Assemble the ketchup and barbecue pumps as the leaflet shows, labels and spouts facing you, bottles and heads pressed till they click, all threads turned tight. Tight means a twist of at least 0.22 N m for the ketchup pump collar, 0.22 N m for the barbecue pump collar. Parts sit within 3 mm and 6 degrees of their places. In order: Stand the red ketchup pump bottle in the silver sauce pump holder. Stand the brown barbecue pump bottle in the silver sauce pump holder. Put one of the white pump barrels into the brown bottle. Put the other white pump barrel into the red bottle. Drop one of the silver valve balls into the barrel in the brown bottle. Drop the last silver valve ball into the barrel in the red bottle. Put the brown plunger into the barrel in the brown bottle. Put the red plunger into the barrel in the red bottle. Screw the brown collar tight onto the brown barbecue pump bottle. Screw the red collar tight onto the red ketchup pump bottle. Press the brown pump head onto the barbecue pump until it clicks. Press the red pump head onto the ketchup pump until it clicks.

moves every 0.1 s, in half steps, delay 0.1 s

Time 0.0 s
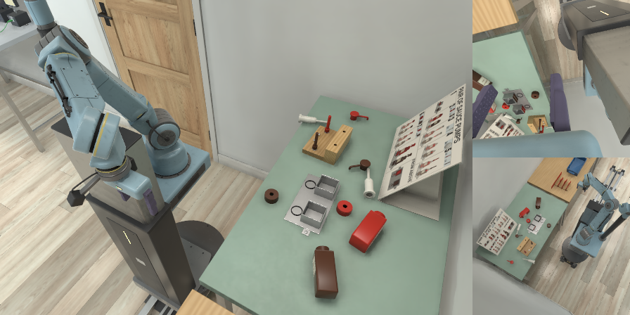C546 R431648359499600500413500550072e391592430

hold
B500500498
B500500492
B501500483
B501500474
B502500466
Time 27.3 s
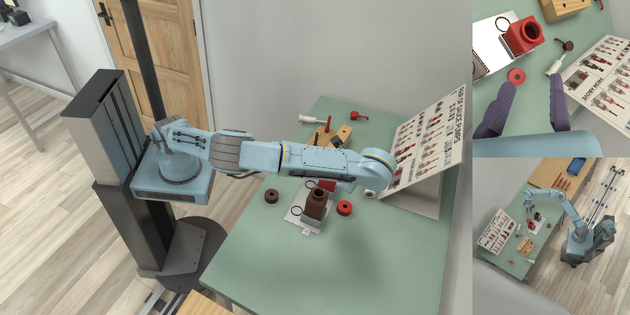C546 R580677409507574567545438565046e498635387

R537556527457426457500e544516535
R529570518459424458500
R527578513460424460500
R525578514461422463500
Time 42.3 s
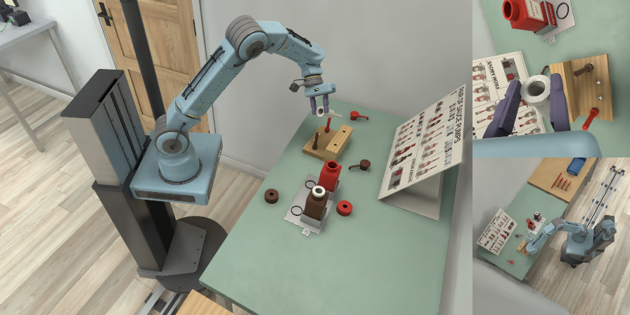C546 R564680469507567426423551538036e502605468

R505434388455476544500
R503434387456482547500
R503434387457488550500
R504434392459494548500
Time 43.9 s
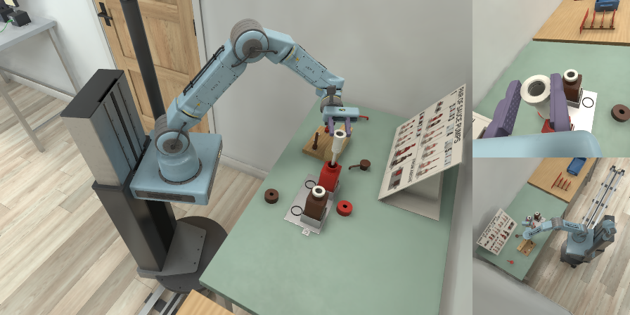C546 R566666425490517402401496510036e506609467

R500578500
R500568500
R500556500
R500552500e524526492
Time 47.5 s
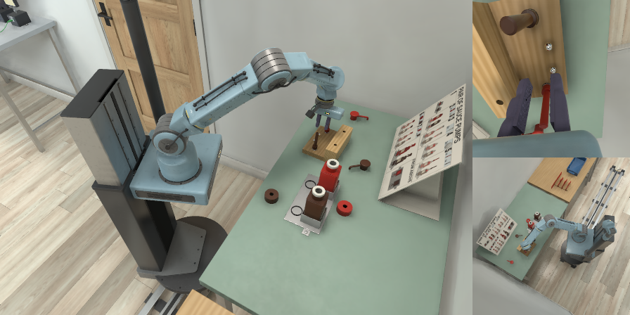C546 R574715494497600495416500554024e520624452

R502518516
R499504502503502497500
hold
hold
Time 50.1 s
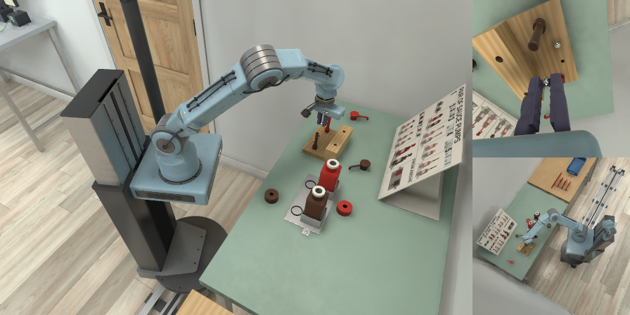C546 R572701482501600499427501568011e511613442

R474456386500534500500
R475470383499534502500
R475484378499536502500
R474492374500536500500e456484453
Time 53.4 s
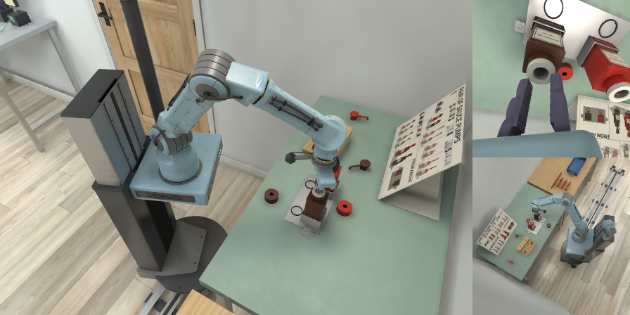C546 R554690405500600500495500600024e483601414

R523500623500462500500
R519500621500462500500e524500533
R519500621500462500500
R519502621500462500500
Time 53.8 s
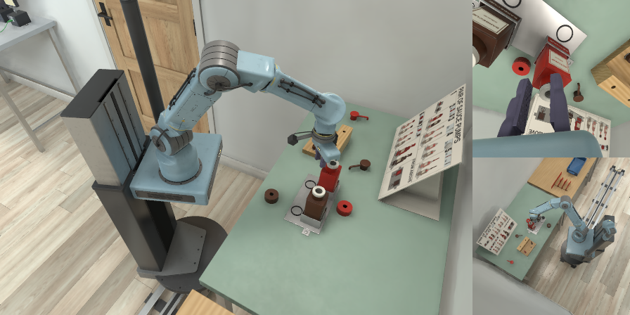C546 R558690429500600499470501595024e487600420

R521504622500462500500
R520506619500462500500
R520514619500462500500
R520524619502462501500
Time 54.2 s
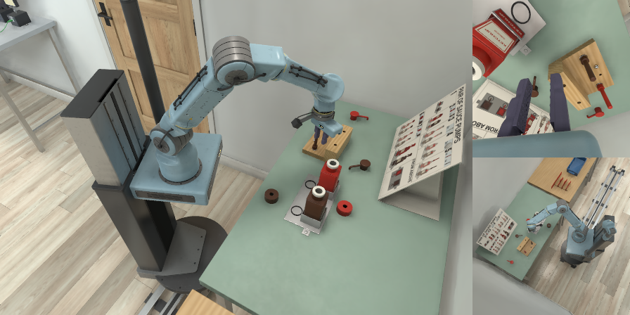C546 R563692459500600499441501581024e497603432

R521534616502462501500e558536538
R520544609500464500500e559542541
R515556592501470498500e553544540
R510566573501476498500e549546534
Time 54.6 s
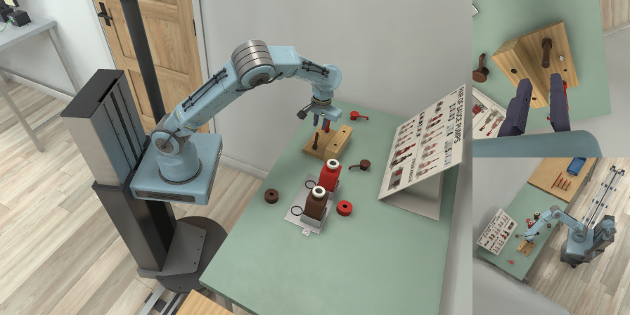C546 R567700480500600499423500564024e506609439

R506580539500486500500
R504586517500494500500
R500558504
hold
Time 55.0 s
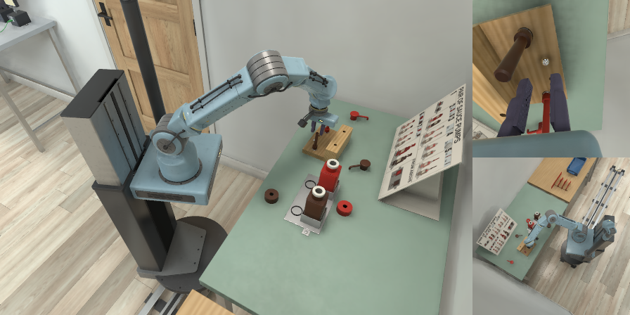C546 R568717488499600499417500556024e516619444

hold
hold
R503530499
R503556499
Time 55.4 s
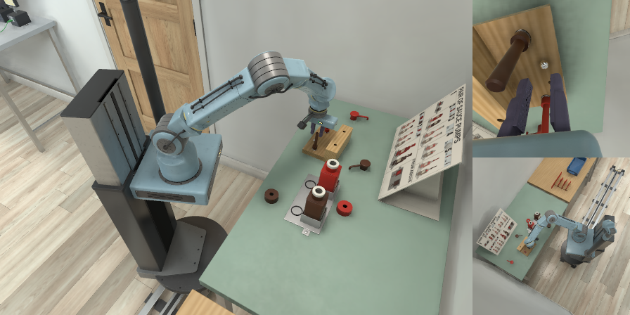C546 R568718488500600499417500556024e517620445

R505550498
R506524496
R503508497
hold
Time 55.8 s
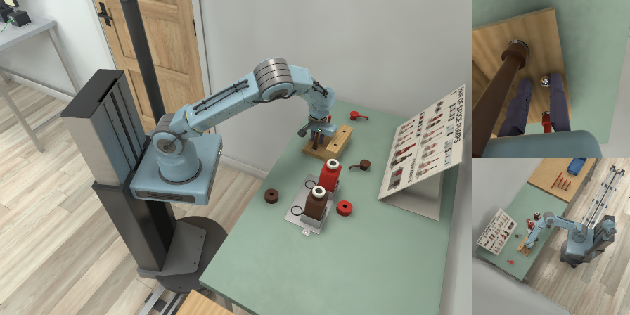C546 R569727487500600499417500556024e521626445

hold
R500500500500500500483
hold
hold
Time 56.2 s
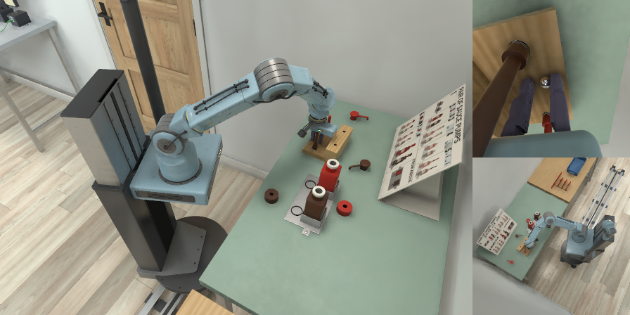C546 R569727487500600499417500556017e521626445

hold
hold
hold
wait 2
R500466500
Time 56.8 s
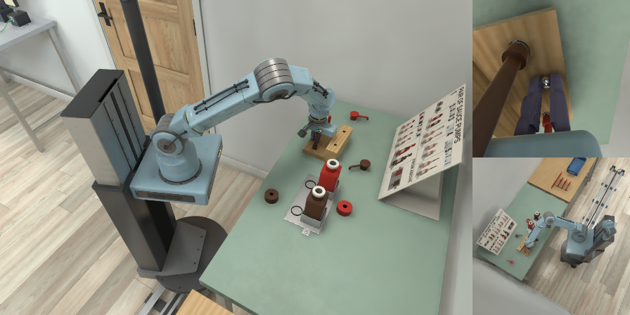C546 R569727487500600499417500556011e521626445

R500430500
R498402499
R500392494500502500500e458450486
R501406470500510500500
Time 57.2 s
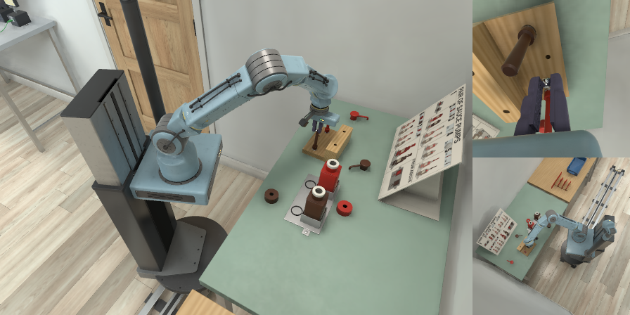C546 R569708487500600499418501557011e513616444

R501430442502520501500
R501454410502530501500
R501474389500538500500
R500482380499540502500
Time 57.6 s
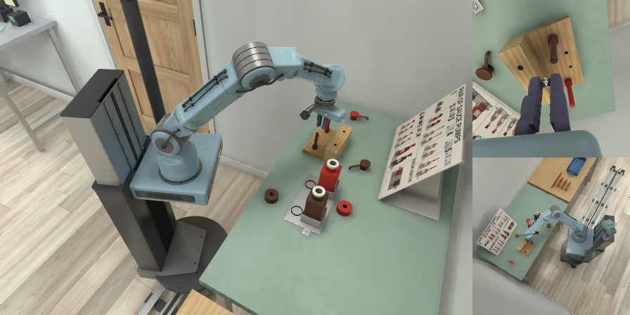C546 R569697472500600500429500570011e507610438

R501482382499540502500
R504480381500540500500
R502482380500540500500e473494453
R501482382500540500500e476498456
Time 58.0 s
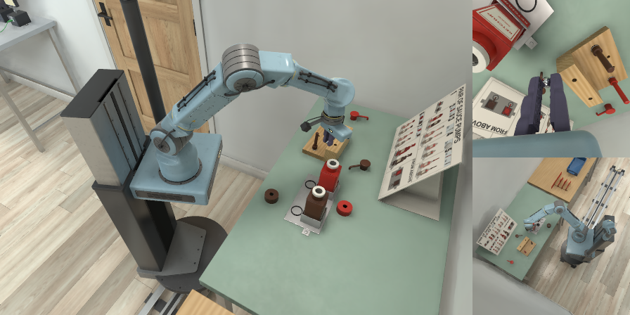C546 R570693446500600500453500588011e500606428

R501484389498538499500e480500464
R500490434498522499500
R501496477500508500500
hold
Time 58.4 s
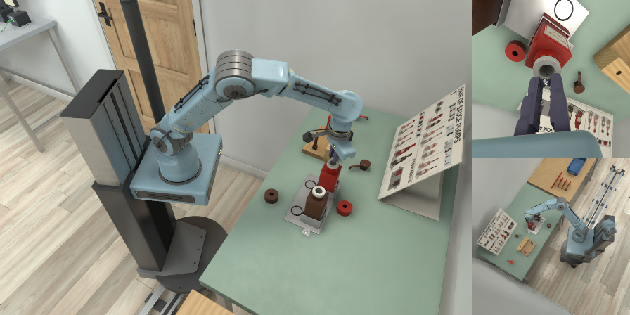C546 R570690427500600500474500596011e495606420

hold
R502512501
R502522501
R502524501
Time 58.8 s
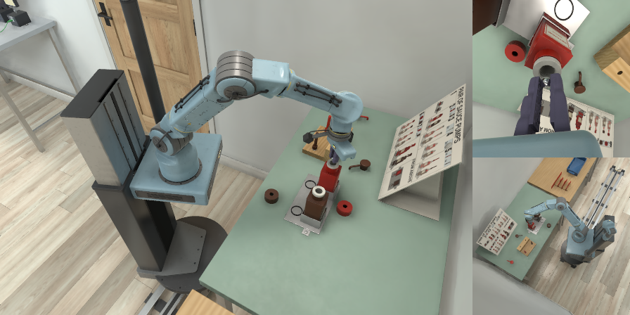C546 R570692428500600500474500596011e496606420

R500516500500500500513
R499508502
hold
hold
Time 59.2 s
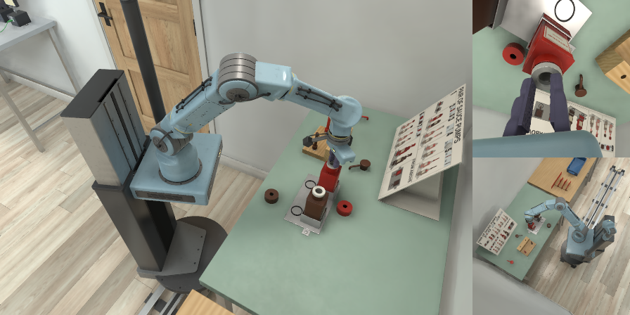C546 R570694428500600500474500596024e497608419

hold
R499498504
R497498507
R497498507
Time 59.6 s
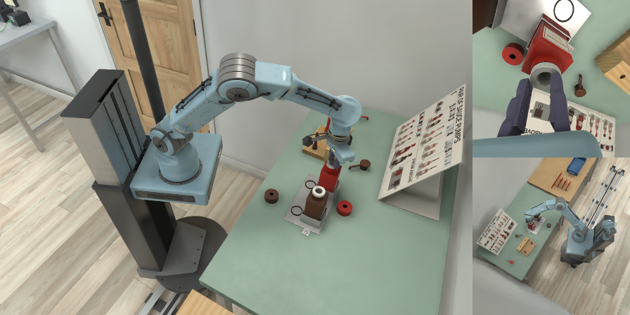C546 R570694428500600500474500596024e497607420

hold
hold
R500484500
R502474507499498502500
R498488549497488507500
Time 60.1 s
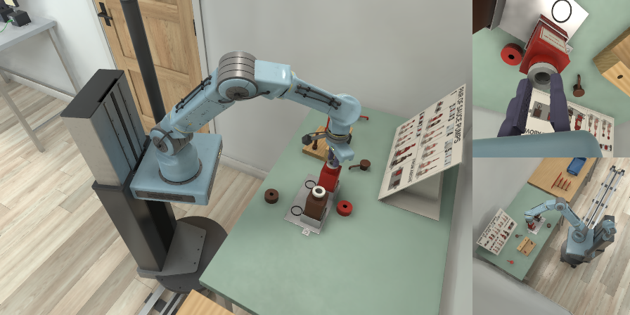C546 R570692429500600500474500596024e496606421

R498514594495476513500
R497524617494470515500
R495524616493470517500
R496522614492472516500e547526560
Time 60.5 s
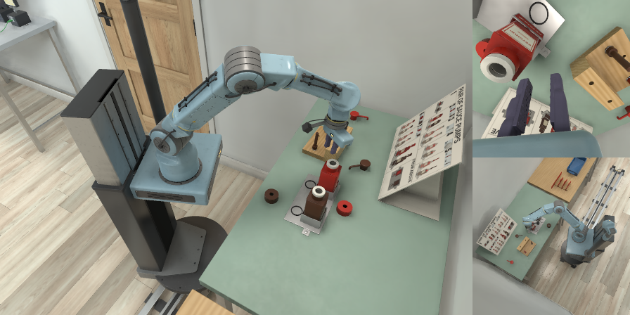C546 R569694446492600496460500591024e502608429

R496524619492470516500e548530564
R496522614490470513500e545532571
R496522608491472512500
R498514566494484509500
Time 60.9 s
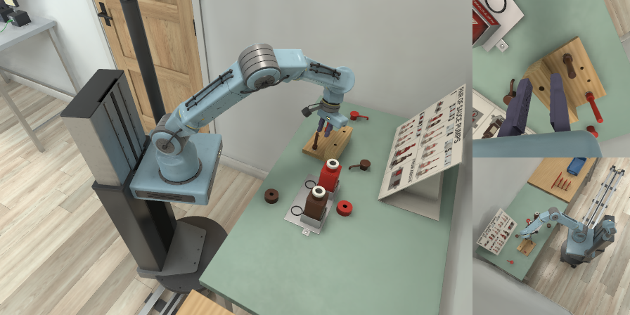C546 R568699474482597485438501578024e514616447

R499504523
hold
hold
R492538493
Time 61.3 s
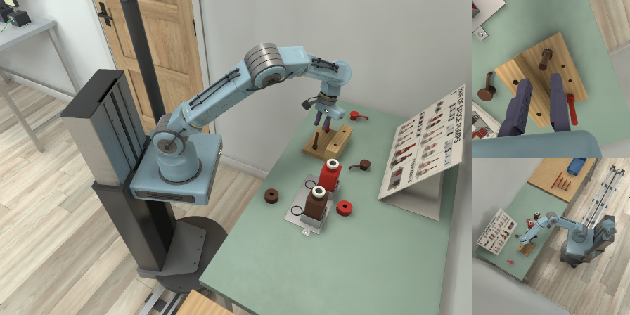C546 R568700479480596483435500576024e515617450

R486568486
R491562484
R501530487
R500512494
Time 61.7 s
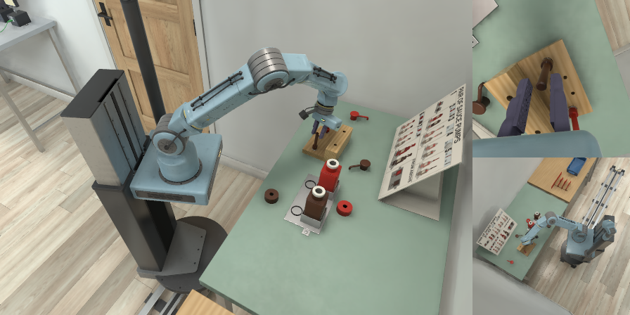C546 R566710477480596483435500576024e517620448

R501504498
hold
R500498500499500497483
hold
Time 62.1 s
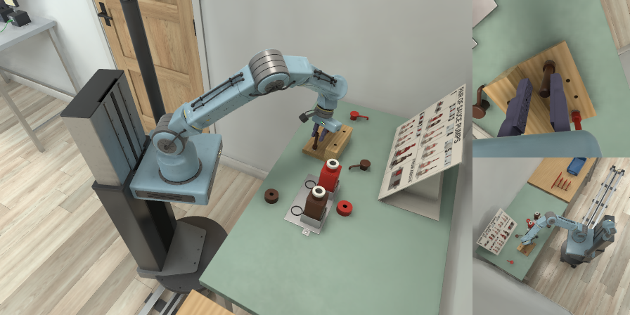C546 R567712477480596483435500576024e518620448

R500500500500500500500
hold
hold
hold
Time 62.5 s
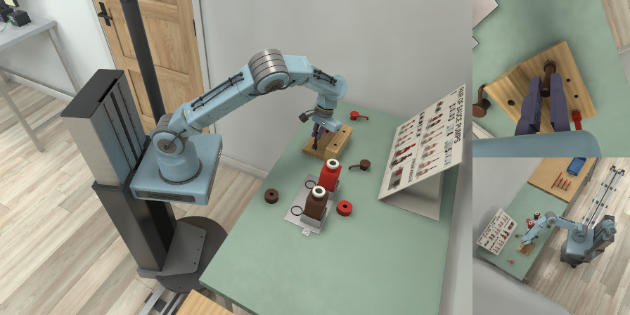C546 R567712477481597483435501576011e518620448

hold
hold
R500454500
R500410496500502500500
R492398467500510500500
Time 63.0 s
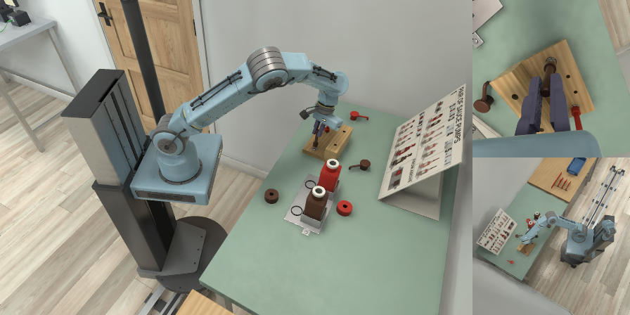C546 R567705476481597483435501576010e516619448

R489406435500520500500e452454464
R486412421501526503500
R486412421499528502500
R487424419500526500500
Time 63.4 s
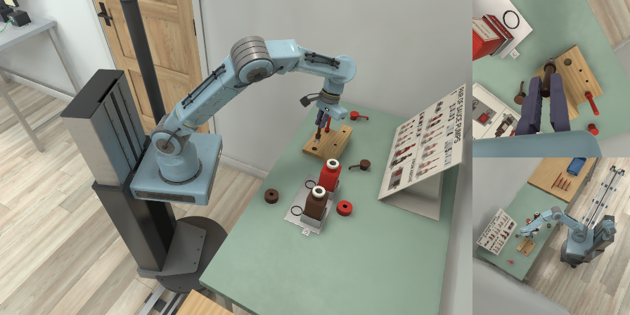C546 R564682461478597486450501586010e503606441

R485436412500526500500
R483454401499528502500
R482474398499526502500
R482488388500526500500
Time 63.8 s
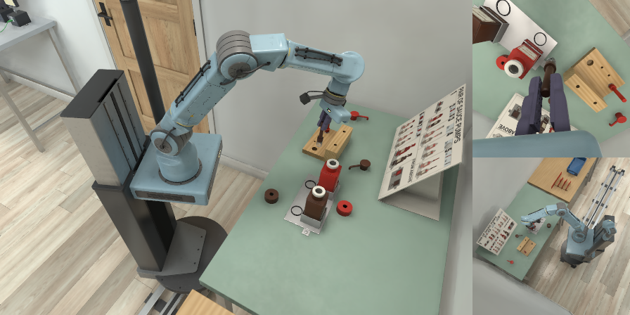C546 R560672440475596491468500595010e495601434

R482496383500526500500
R480500382500526500500e481502450
R482502383500528500500
R480500382500528500500
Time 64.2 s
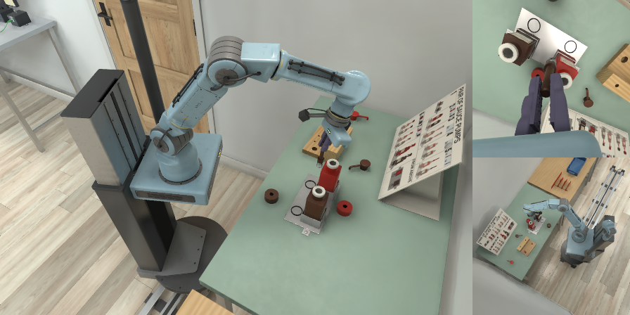C546 R556671415474597497488500599010e490601423

R482500392500524500500
R490500434498514499500
hold
R499500502
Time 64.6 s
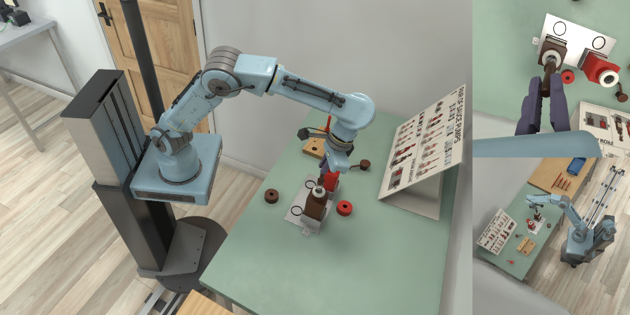C546 R553671399474597500500500600010e489602418

hold
R501504498
R502516501
R500530500
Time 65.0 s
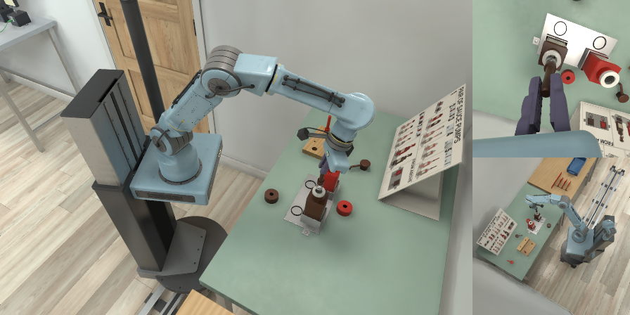C546 R553673400474597499499501600010e489603418

R500538500
R500542500
R500542500
R500542500
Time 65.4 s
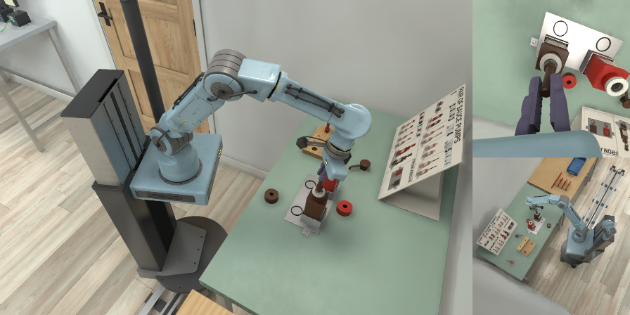C546 R553682400474597499499501600010e491605416

R500536500
R500526500502500501513
R500514500
R500504500500500500500
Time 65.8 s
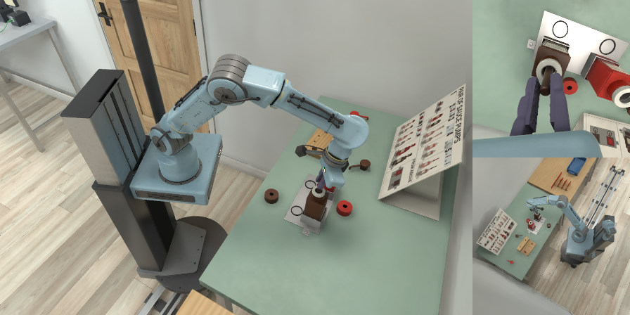C546 R553687400474596500499500600019e493606415

R500500500
hold
R500498504
R501496509
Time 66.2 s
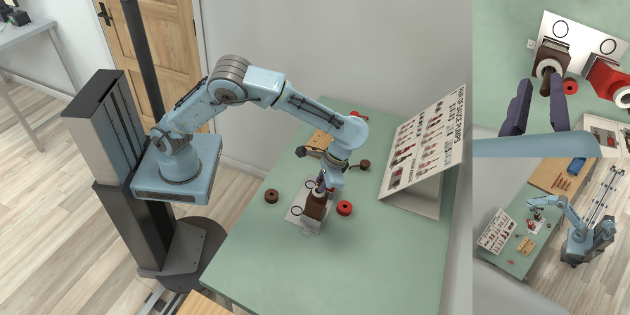C546 R553688400474596500499500600024e493607415

hold
R499500502
hold
hold
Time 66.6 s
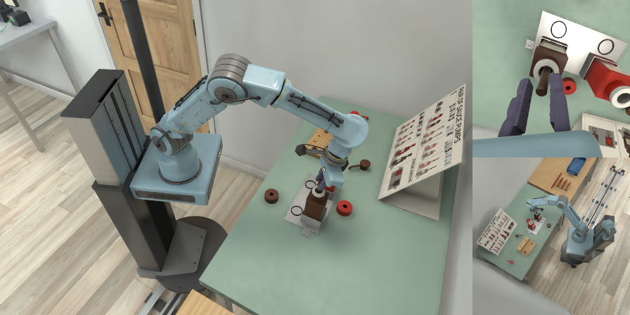C546 R553687401474596500499500600024e493606416

R500454500e488488504
R503416508500498500500e482478514
R514446551500490500500e498486527
R530502598500482500500
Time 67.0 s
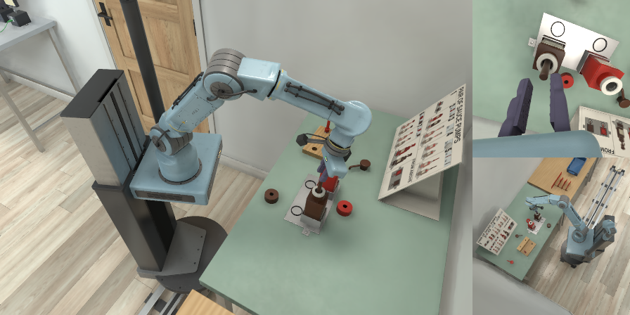C546 R554676405474597499496500600024e491603419

R539530621500478500500
R536530622500476500503
R535528619500476500500
R535530619500476500500
